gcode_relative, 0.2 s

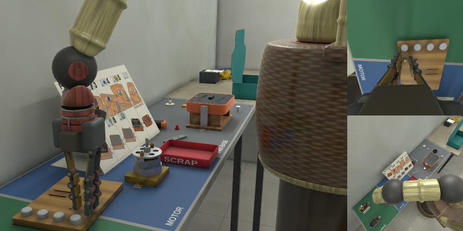R 405 524 45, 0 1 -100, 96 27 0, 20. Base. Camera -88 995 414, 49 -83 -27, -86 -51 0

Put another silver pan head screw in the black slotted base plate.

G91 G1 X0.0 Y-1.0 Z-2.5 A0.1 B0.2 C0.0 S20.3
